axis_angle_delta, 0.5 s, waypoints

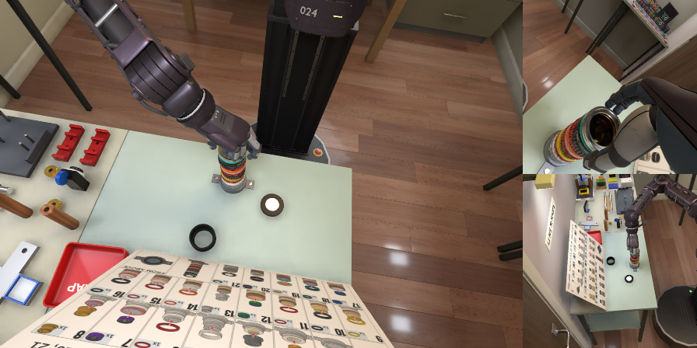R 428 -135 153, 0 0 -100, 0 100 0, 61, tips 13 2 105, 20 76 106, 5 76 106, -8 34 56, -18 33 50. Base. Camera 712 -69 621, -46 0 -89, -16 98 8

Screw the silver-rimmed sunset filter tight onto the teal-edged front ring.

position: -0.2 0.3 0.0; rotation: 0.01 0.00 1.00 59.7; thumb: 0.0 0.0 0.0; index: 0.0 0.1 0.0; middle: 0.0 0.0 0.0; ring: 0.0 0.0 0.0; little: 0.0 0.0 0.0
base: 0.0 0.0 0.0
